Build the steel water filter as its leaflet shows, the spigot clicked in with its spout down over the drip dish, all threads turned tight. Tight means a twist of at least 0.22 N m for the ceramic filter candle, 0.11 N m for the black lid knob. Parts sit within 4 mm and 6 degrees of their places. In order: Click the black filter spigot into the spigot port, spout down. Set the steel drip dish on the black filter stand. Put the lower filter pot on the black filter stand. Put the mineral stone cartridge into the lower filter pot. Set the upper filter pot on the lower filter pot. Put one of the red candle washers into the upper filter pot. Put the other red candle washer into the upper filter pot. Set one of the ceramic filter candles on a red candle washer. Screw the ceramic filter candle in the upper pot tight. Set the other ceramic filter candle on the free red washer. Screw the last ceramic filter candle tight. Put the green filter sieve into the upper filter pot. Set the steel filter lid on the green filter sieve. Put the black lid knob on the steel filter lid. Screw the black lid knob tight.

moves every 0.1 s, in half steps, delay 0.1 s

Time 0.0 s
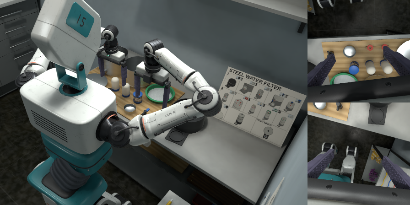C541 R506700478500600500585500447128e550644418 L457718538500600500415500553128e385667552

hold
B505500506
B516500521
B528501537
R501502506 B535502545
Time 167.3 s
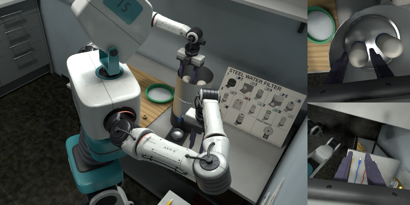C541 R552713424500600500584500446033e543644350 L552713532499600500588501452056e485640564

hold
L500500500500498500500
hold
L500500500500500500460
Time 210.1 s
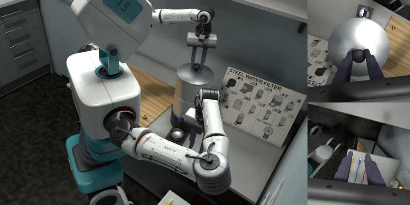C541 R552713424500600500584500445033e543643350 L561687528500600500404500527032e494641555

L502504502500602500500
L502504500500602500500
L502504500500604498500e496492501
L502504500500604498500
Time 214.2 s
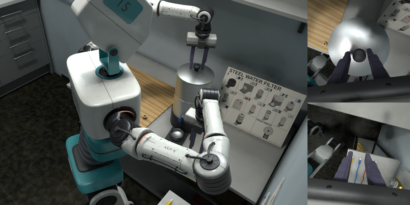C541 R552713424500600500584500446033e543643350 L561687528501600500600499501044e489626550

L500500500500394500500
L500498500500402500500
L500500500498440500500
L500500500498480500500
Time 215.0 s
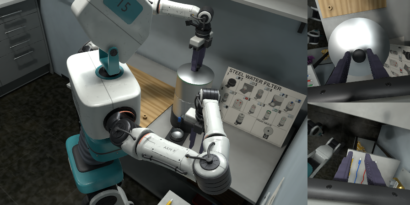C541 R552713424500600500584500446033e543643350 L561687528501600500562500578044e488621547

L500500500500500500460
L500500500500500500464
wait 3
L500504500
L500508500500508500500
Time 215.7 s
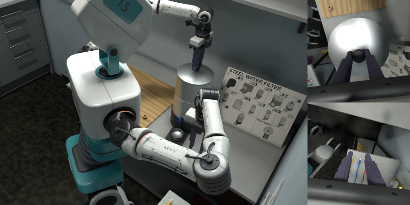C541 R552713424500600500584500446033e543643350 L561687528501600500562500578032e488621547

L500508500500546500500
L500508500502586500500
L500508500502602500500
L500508500502606500500
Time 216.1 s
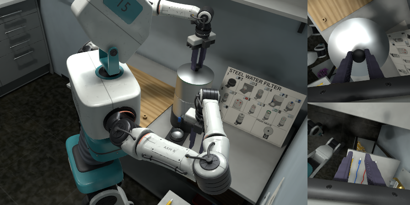C541 R552713424500600500584500446033e543643350 L561687528501600500590500544032e488623548

L500508500502608500500
L500508500502608500500e504512509
L498508500500608500500e502512509
L498508500500606500500
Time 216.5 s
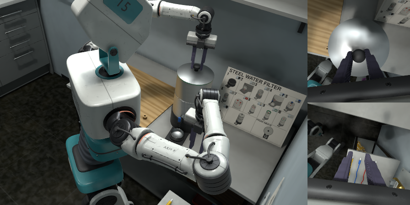C541 R552713424500600500584500446033e543643350 L561687528501600500594500465032e489627551

L498508500502606500500
L500508500500608500500
L500508500500608500500
L498508500502608500500
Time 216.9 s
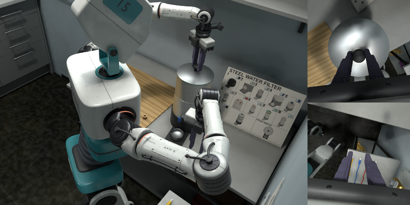C541 R552713424500600500584500445033e543644350 L561687528501600500530500404032e491631553

L498508502502606500500
L500508502502606500500
L500508502502608500500e503510505
L500508502502608500500e501508504
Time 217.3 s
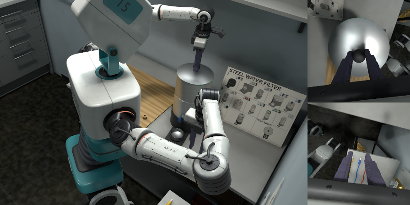C541 R552713424500600500584500445033e543644350 L561687528500600500460500408032e491634554

L500508502502606500500e503512505
L499508504502606500500e501514506
L501508504502608498500e503512507
L501508504502608498500e501512506
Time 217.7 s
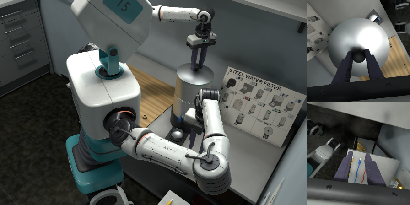C541 R552713424500600500584500446033e543643350 L561687528500600499406500466032e492635554

L501508504502606498500
L501508504502606498500
L501508504500606498500
L503508503500606498500
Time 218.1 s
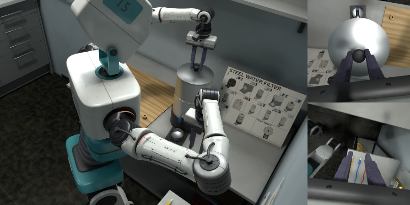C541 R552713424500600500584500446033e543643350 L561687528500600500411500545032e493638555

L503510503500606498500
L503510503500608498500
L503510503500608498500
L503510503500598500500
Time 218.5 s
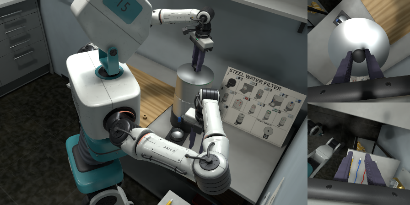C541 R552713424500600500584500446033e543643350 L560687528500600500482500598032e494641555

L503510503500562500500
hold
hold
hold
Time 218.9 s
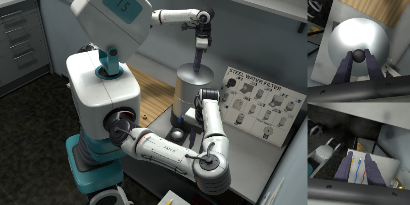C541 R552713424500600500584500445033e543643350 L561687528500600500509500600032e494642555

L504506501500500500512
L504502501e496492499
hold
L502502500500492498500
L500500500500456500500
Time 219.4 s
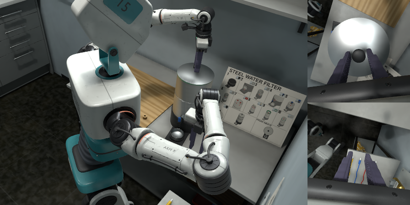C541 R552713424500600500584500445033e543643350 L561688528500600500507500600044e494640555

L500498502500416500500
L500500500500398500500
L500500500498396500500
L500500500498396500500
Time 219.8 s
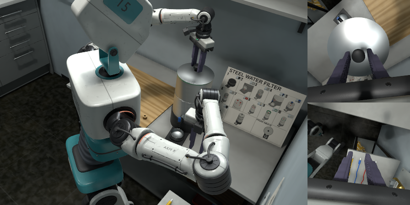C541 R552713424500600500584500445033e543643350 L561687528500600500448500585044e494640555

L500500500500396500500
L500500500500396500500
L500498500500396500500e492486498
L500500500500394500500
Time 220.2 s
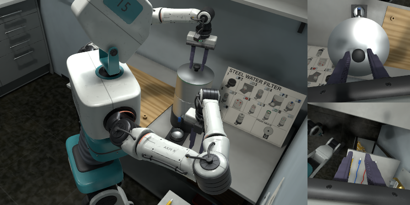C541 R552713424500600500584500446033e543643350 L561687528500600500402500522044e493638555

L500500498500394500500
L500500500500396498500
L500500500500396498500
L500500500498396500500
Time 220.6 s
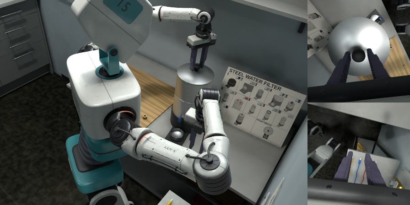C541 R552713424500600500584500446033e543643350 L561687528500600501417501445044e492636554

L500500500498396500500e495484497
L500500500500396500500
L500500500500396500500
L500500500500396500500
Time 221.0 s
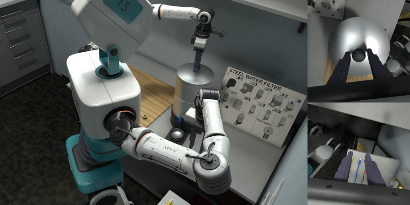C541 R552713424500600500584500446033e543643350 L561687528500600500482500402044e491633553

L500500500500396500500
L500500500500394500500
L500500500500394498500e493482492
L500500500500396500500
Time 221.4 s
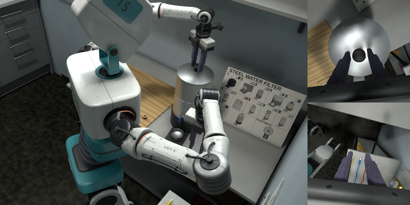C541 R552713424500600500584500445033e543643350 L561687528500600500567500426044e490629552

L498500500500396500500
L500500500500396500500
L500500500500396500500
L500500500500396500500
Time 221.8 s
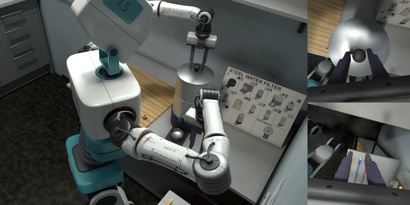C541 R552713424500600500584500445033e543643350 L561687528500600500599500486044e489627551

L500500500500404500500e494480489
L500500500500440500500
L500500500
L500500500500498500500
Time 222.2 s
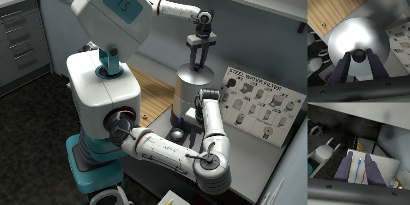C541 R552713424500600500584500446033e543643350 L561687528500600500591500542044e489623548

hold
L500500500500500500460
L500500502500500500460
L500500502500500500460
L500500500500500500464
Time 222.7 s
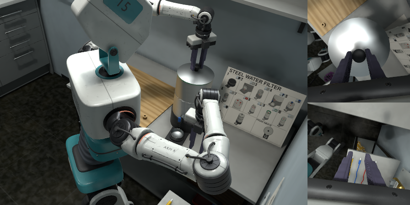C541 R552713424500600500584500446033e543643350 L561687528500600500591500542032e489623548

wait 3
L500504500
L500508500500508500500
L500508500500546500500
L500508500500584500500
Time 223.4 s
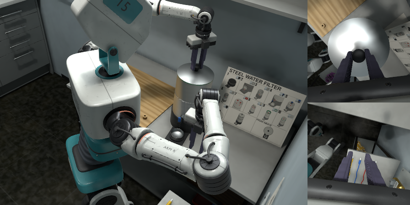C541 R552713424500600500584500445033e543643350 L561687528500600500594500535032e489624549

L500508500500602500500
L500508500500606500500
L500508500500606500500
L500508500500606500500
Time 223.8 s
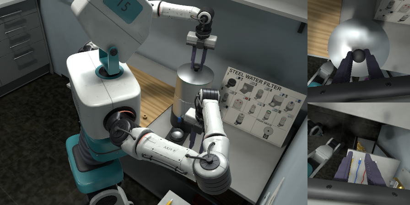C541 R552713424500600500584500446033e543643350 L561687528500600500592500461032e490627551

L498508500500608500500
L498508500500608500500
L500508500500606500500e503512505
L500508500502606500500
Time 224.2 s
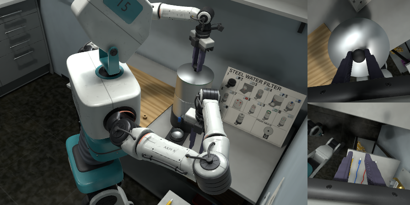C541 R552713424500600500584500445033e543643350 L561687528501600500535500406032e491631553

L500508502502606500500
L500508502500606500500
L500508502502606500500
L500508502502606500500
